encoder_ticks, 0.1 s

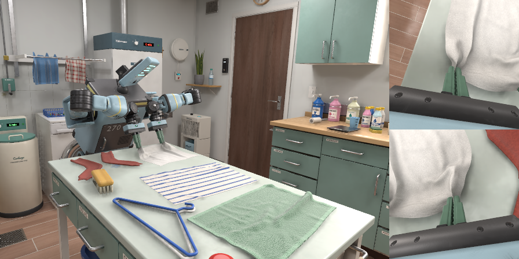R joints 140 26 -101 135 -104 85 -70, 404 -78 903, 40 -1 -91, 0 -100 1, 2. L joints 138 28 -100 135 75 -87 108, 410 84 905, 42 1 -91, 0 -100 -2, 2. Torso joints 338. Base. Camera 1631 -963 1300, -66 72 -20, 73 68 3
3635,2346,895,3581,870,3010,1249,2,3613,2363,915,3583,2901,1062,3274,2,338,0,0,2048

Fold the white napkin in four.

3655,2360,928,3541,932,3013,1187,0,3635,2373,950,3541,2966,1057,3215,0,338,0,0,2048
